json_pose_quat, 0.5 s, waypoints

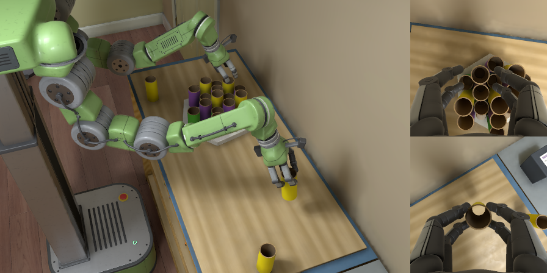R 607 -478 197, 38 -24 -89, -50 -86 2, 27, tips 19 -21 146, 18 21 146, -18 22 146, -18 -22 146. L 618 47 172, 40 6 -91, 13 -99 -1, 55, tips 18 35 146, 18 -35 146, -18 -37 146, -18 36 146. Base. Camera 146 -1099 1165, 22 64 -74, 95 -32 0
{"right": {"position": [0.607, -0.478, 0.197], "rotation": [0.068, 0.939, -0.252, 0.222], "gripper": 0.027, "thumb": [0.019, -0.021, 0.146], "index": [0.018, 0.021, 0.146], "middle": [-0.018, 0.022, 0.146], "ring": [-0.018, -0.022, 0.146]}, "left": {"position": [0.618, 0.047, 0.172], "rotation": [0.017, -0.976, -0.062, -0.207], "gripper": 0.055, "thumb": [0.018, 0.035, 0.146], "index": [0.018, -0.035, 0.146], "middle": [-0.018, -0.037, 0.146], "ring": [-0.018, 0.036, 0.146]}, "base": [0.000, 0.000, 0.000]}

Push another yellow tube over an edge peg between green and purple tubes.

{"right": {"position": [0.593, -0.291, 0.227], "rotation": [0.031, 0.971, -0.103, 0.215], "gripper": 0.012, "thumb": [0.018, -0.013, 0.143], "index": [0.018, 0.009, 0.142], "middle": [-0.018, 0.009, 0.142], "ring": [-0.018, -0.008, 0.142]}, "left": {"position": [0.487, 0.110, 0.191], "rotation": [0.046, -0.957, -0.184, -0.218], "gripper": 0.056, "thumb": [0.018, 0.036, 0.146], "index": [0.018, -0.036, 0.146], "middle": [-0.018, -0.036, 0.146], "ring": [-0.018, 0.037, 0.146]}}
